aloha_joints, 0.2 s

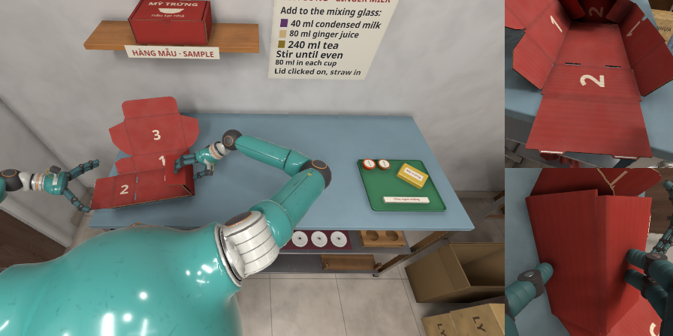R joints 57 65 -46 106 108 -50 -53, 468 -100 60, 5 77 -63, 3 63 77, 73, tips 0 -46 145, 12 44 146, -12 44 146. L joints 54 71 -50 80 148 -66 -9, 490 226 50, -1 -91 -42, -100 1 0, 126, tips 0 101 126, 12 -101 130, -12 -102 129. Torso joints 438. Base. Camera -121 -193 833, 57 -16 -80, -24 -97 2
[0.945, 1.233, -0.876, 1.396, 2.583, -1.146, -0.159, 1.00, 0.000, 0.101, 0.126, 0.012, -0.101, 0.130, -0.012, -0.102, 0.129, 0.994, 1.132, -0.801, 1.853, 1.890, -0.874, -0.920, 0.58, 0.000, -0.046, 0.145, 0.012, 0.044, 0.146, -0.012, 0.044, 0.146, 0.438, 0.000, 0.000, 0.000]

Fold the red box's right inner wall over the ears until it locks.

[0.834, 1.218, -0.784, 1.493, 2.506, -1.020, -0.110, 1.00, 0.000, 0.102, 0.125, 0.012, -0.102, 0.128, -0.012, -0.103, 0.129, 0.996, 1.134, -0.808, 1.850, 1.881, -0.880, -0.915, 0.46, 0.000, -0.046, 0.145, 0.012, 0.033, 0.146, -0.012, 0.036, 0.146, 0.437, 0.000, 0.000, 0.000]
